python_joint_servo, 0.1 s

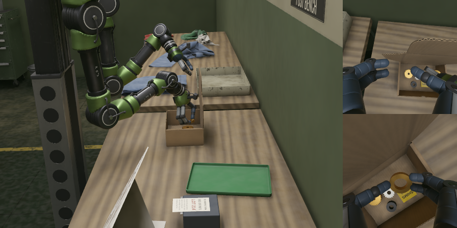R joints -44 -1 107 -3 -63 157, 446 65 86, 28 -16 -95, -49 -87 0, 35, tips 0 -26 128, 12 25 130, -12 27 131. L joints 21 -7 141 52 -109 84, 457 251 264, 58 1 -82, -1 -100 -2, 40, tips 0 29 129, 12 -28 130, -12 -28 131. Torso joints 651. Base. Camera 424 -1780 819, -3 94 -35, 100 2 -5
right.servo_j([-0.767, -0.014, 1.872, -0.058, -1.101, 2.742])
right.gripper.move(0.035)
right.move_thumb(0.000, -0.026, 0.128)
right.move_index(0.012, 0.025, 0.130)
right.move_middle(-0.012, 0.027, 0.131)
left.servo_j([0.374, -0.117, 2.462, 0.913, -1.899, 1.461])
left.gripper.move(0.040)
left.move_thumb(0.000, 0.029, 0.129)
left.move_index(0.012, -0.028, 0.130)
left.move_middle(-0.012, -0.028, 0.131)
torso.move(0.651)
base.move(0.000, 0.000, 0.000)

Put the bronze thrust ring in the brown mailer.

right.servo_j([-0.778, -0.010, 1.694, -0.073, -0.928, 2.774])
right.gripper.move(0.020)
right.move_thumb(0.000, -0.013, 0.122)
right.move_index(0.012, 0.013, 0.125)
right.move_middle(-0.012, 0.014, 0.126)
left.servo_j([0.375, -0.118, 2.463, 0.914, -1.899, 1.461])
left.gripper.move(0.041)
left.move_thumb(0.000, 0.030, 0.130)
left.move_index(0.012, -0.029, 0.130)
